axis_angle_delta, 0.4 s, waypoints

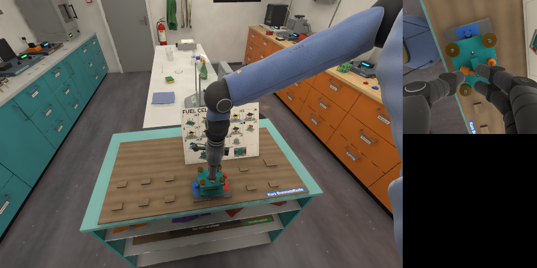R 557 -85 158, 0 0 -100, 97 -23 0, 15, tips 0 -19 177, 15 18 178, -15 18 178. Base. Head -4 42. Camera 140 -10 757, 74 -4 -67, -6 -100 0

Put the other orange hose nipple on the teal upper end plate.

position: -0.1 0.0 1.5; thumb: 0.0 0.0 0.0; index: 0.0 0.0 0.0; middle: 0.0 0.1 0.1
base: 0.0 0.0 0.0
head: -0.1 0.0
